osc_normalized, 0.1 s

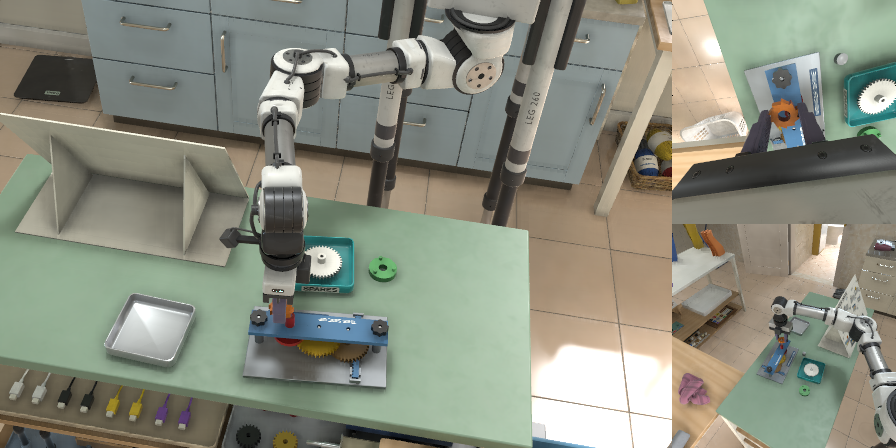R 792 -230 982, 0 -1 -100, -99 -16 0, 38. Base. Camera 1568 -28 2008, -69 -11 -72, -21 98 6

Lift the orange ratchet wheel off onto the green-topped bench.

[0.064, -0.119, -0.045, 0.000, 0.000, 0.000, 0.49, 0.000, 0.000, 0.000]
